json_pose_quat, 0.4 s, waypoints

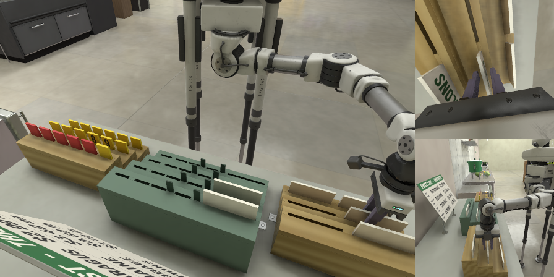R 756 343 109, 0 -1 -100, -95 31 0, 25. Base. Camera 1110 -39 623, -77 -3 -64, -5 100 1
{"arm": {"position": [0.756, 0.343, 0.109], "rotation": [0.005, 0.588, -0.809, 0.004], "gripper": 0.025}, "base": [0.000, 0.000, 0.000]}

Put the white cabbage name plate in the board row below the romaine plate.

{"arm": {"rotation": [0.001, 0.588, -0.809, 0.000], "gripper": 0.000}}
